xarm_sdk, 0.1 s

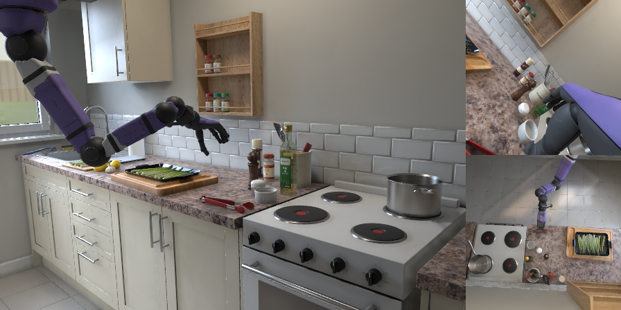R 543 -234 1142, 35 -14 -92, 93 13 34, 78, tips 15 2 122, 21 96 121, 4 94 123, -12 95 120, -28 94 102. Base. Camera -431 -1297 1345, 70 69 -16, 70 -71 -2
arm.set_servo_cartesian([543.3, -234.0, 1142.4, 160.0, 10.2, 94.3])
arm.set_gripper_position(708)
arm.move_thumb(15.1, 2.4, 122.1)
arm.move_index(21.1, 95.6, 121.2)
arm.move_middle(4.1, 94.3, 122.9)
arm.move_ring(-12.4, 95.4, 119.7)
arm.move_little(-28.4, 94.5, 102.1)
base.move(0.0, 0.0, 0.0)

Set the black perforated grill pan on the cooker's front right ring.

arm.set_servo_cartesian([550.8, -177.9, 1136.1, 156.6, 8.6, 96.9])
arm.set_gripper_position(729)
arm.move_thumb(15.1, -0.4, 122.1)
arm.move_index(21.1, 94.1, 121.7)
arm.move_middle(4.1, 95.3, 122.9)
arm.move_ring(-12.5, 95.8, 119.6)
arm.move_little(-28.4, 95.3, 102.0)
base.move(0.0, 0.1, 0.0)
